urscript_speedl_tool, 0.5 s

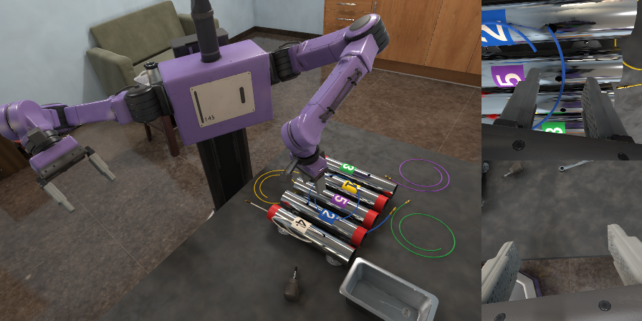R -394 429 444, 57 71 -42, -59 0 -81, 94. L 129 627 595, 20 97 13, -55 0 84, 46. Base. Camera 737, -9 65 75, 99 13 0

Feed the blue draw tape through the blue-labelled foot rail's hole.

speedl(in_tool([0.000, 0.000, 0.000, 0.00, 0.00, 0.00]), a=5) # right
rq_move(0) # right
speedl(in_tool([-0.071, -0.100, -0.083, -0.02, 0.55, -0.39]), a=5) # left
rq_move(131) # left
set_base([0.000, 0.000, 0.000])
